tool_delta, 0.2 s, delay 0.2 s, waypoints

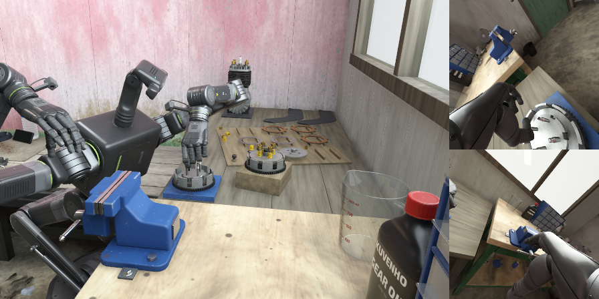R -368 309 820, 30 94 -17, 82 -34 -46, 96, tips 15 -12 123, 21 106 124, 4 106 125, -13 107 122, -28 104 102. L -89 440 1046, 7 100 -3, 19 1 98, 17, tips 17 -24 106, 17 -69 107, 6 -43 74, -10 -42 63, -21 -39 59. Base. Camera 541, 1 34 94, 100 -2 0

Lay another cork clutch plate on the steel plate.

R500500498501500501500 L500501498500500500501t500500500i500500500m500500500r500501502l500500501 B500500500
